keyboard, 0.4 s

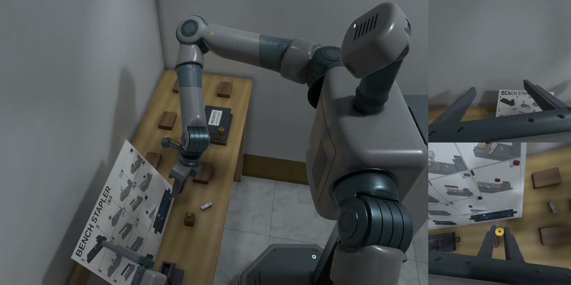R -133 1082 736, -28 96 -6, 45 19 87, 22. L -265 817 334, -81 30 51, 36 -43 83, 128. Base. Camera 1203, -1 75 66, 100 1 0

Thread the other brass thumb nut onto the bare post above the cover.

R> d18 r3 w95 i7 q13 j1 x9
